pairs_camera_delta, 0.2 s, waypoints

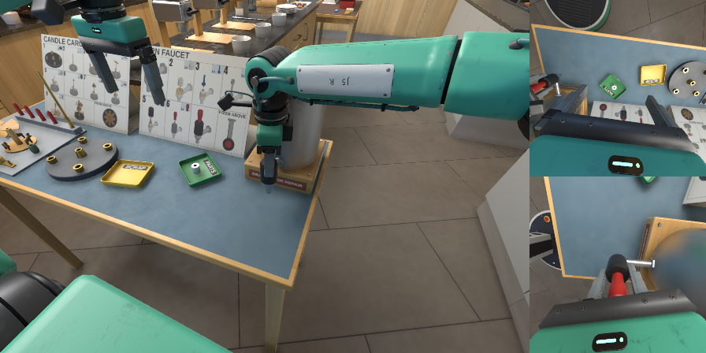R 11 -27 560, 0 72 69, 7 -69 72, 39. L -251 -164 467, 0 73 69, -92 -28 29, 110. Camera 507, 0 -73 -69

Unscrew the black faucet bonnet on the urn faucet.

R: position x=+0 y=+0 z=+0 rotation rx=-0.1 ry=-21.3 rz=-20.1 grip=-10 | L: position x=+0 y=+0 z=-1 rotation rx=+0.1 ry=+0.0 rz=+0.0
